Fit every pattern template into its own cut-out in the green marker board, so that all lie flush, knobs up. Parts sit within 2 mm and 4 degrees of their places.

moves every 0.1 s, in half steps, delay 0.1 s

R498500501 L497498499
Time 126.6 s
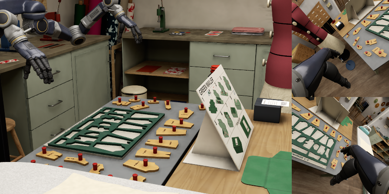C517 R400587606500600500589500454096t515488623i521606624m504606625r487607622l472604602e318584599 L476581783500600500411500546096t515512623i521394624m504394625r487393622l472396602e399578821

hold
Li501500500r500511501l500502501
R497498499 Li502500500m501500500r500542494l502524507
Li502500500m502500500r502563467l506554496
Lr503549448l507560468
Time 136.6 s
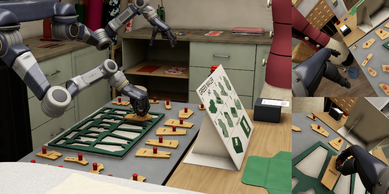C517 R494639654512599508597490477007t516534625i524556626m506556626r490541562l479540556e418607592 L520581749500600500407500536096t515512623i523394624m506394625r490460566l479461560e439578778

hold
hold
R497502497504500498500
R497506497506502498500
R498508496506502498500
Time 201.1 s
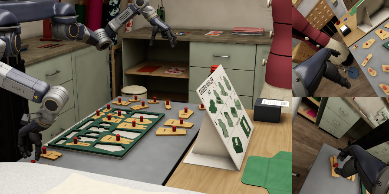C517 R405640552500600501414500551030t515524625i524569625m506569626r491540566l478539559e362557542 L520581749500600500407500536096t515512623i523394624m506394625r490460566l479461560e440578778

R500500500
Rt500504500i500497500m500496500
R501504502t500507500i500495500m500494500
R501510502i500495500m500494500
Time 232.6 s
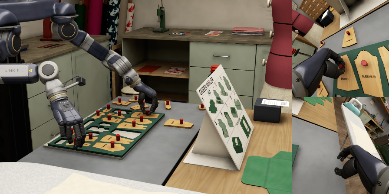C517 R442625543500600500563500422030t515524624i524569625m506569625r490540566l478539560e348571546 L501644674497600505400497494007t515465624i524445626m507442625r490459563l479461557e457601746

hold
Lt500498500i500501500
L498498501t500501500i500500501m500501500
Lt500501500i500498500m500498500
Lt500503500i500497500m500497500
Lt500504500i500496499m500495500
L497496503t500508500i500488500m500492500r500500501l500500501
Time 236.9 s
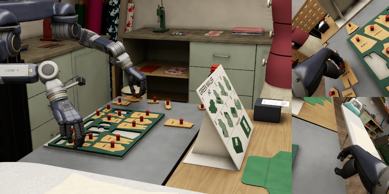C517 R442625543500600500563500422030t515524624i524569625m506569625r490540566l478539560e348572546 L488635709500600501410499543008t515466624i523443626m506444626r491460563l479461557e421578785

L481498486498570501500
L484498487497566499500
L486498488499566498500
L484498487500568500500
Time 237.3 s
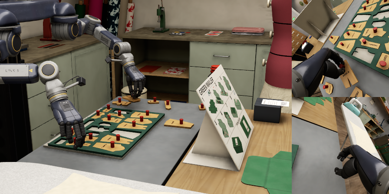C517 R442625543500600500563500422030t515524624i524569625m506569625r490540566l478539560e348572546 L485635706500600500443500582008t515466624i523443626m506444626r491460563l479461557e425560787

L480498484498574501500
L478500483498580501500
L477500481500586500500
L477498481500592500500e570518466
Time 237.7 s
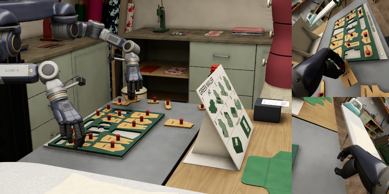C517 R442625543500600500563500422030t515524624i524569625m506569625r490540566l478539560e348572546 L481634703500600500496500600008t515466624i523443626m506444626r491460563l479461557e431566785

L477498481500594500500e577504461
L475500482500592500500e579502454
L475500482499592498500e576502449
L475498482497592499500e574498443
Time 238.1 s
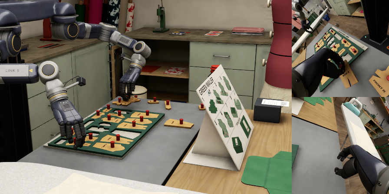C517 R442625543500600500563500422030t515524624i524569625m506569625r490540566l478539560e348572546 L476634699500600500562500579008t515466624i523443626m506444626r491460563l479461557e446568777

L475498482495592498500e567496442
L476498484493592494500e559494443
L476502484492592492500e552494444
L476506484490590491500e545492447
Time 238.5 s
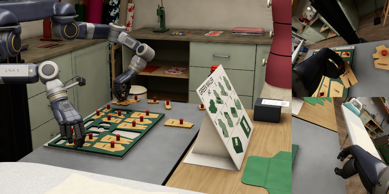C517 R442625543500600500563500422030t515524624i524569625m506569625r490540566l478539560e348572546 L471634695502600495598499520008t515466624i523443626m506444626r491460563l479461557e460568765

L478516488490582491500
L481524491492568490500
L489524494495544493500
L494518496497522497500
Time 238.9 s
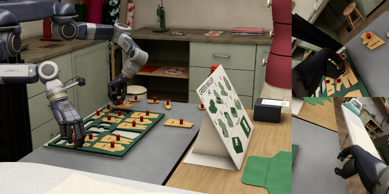C517 R442625543500600500563500422030t515524624i524569625m506569625r490540566l478539560e348571546 L467638691503599487593493464008t515466624i523443626m506444626r491460563l479461557e468568756

L496510500499508498500
hold
hold
hold
L498502501497502497500
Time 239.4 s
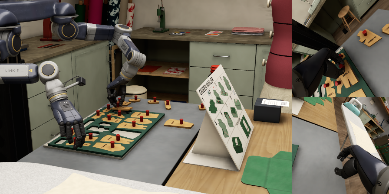C517 R442625543500600500563500422030t515524624i524569625m506569625r490540566l478539560e348572546 L467640691503599486591491459008t515466624i523443626m506444626r491460563l479461557e469569754

L498506501496504495500
L498508501497502497500
L499508503
L498506505e499498503
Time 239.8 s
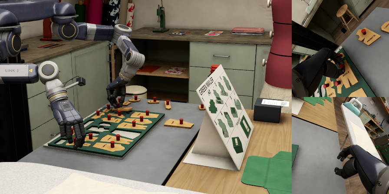C517 R442625543500600500563500422030t515524624i524569625m506569625r490540566l478539560e348572546 L466641691505599484590489457008t515466624i523443626m506444626r491460563l479461557e468569754

L495504509502500499500e501492502
L497504503509500501500
L499508498517500504500
L500510494519500505500
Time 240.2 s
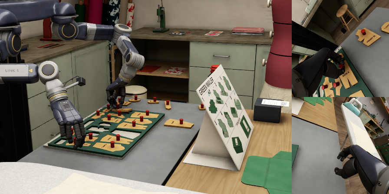C517 R442625543500600500563500422030t515524624i524569625m506569625r490540566l478539560e348572546 L466643692505599487590490457008t515467624i523443625m506444626r491460563l479461557e469569754

L499510492517500504500
L500506496
hold
hold
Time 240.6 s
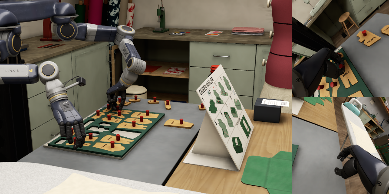C517 R442625543500600500563500422030t515524624i524569625m506569625r490540566l478539560e348572546 L466645690502600498590497457008t515466624i523443625m506444626r491460563l479461557e473570746

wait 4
L498502501
hold
hold
hold
L499498503t500499500i500501500
Lt500501500i500501500m500501500
Lt500501500i500498500m500498500
Lt500503500i500497500m500497500
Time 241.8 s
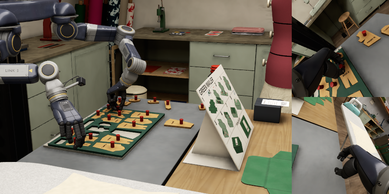C517 R442625543500600500563500422030t515524624i524569625m506569625r490540566l478539560e348572546 L466645690502600498590497457008t515467625i524443626m506444626r491460563l479461557e473570746

Lt500504500i500495500m500495500
L499498503t500507500i500491500m500490500r500500501l500500501
L499488509t500506500i500491500m500489500r500500502l500500502
L498476522
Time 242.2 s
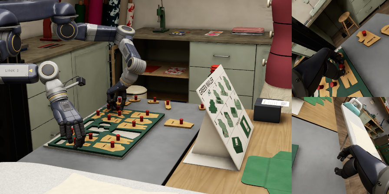C517 R442625543500600500563500422030t515524624i524569625m506569625r490540566l478539560e348572546 L467645691502600498590497457019t514472625i524437626m506438626r491460563l479461557e473570746

L497466555500498500500r500500502l500500502
L497464588e463460572
L498474616503496501500t501500500e447458585
L496488627503494503500e435466583
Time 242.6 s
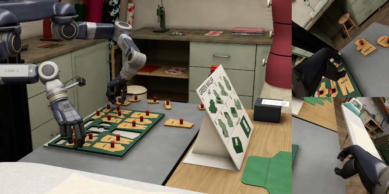C517 R442625543500600500563500422030t515524624i524569625m506569625r490540566l478539560e348572546 L467638702502600498590497457030t514475624i524431626m506430626r491460566l479461559e468564757

L495502619
L497512601503498501500
L497516566503498501500
L499516533503498501500
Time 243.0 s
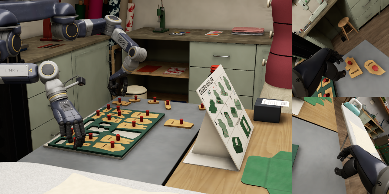C517 R442625543500600500563500422030t515524624i524569625m506569625r490540566l478539560e348572546 L466638727501600499592499460030t515475624i524431626m506430626r491460566l479461560e453559773

L500510511
L499504503
L498500501
hold
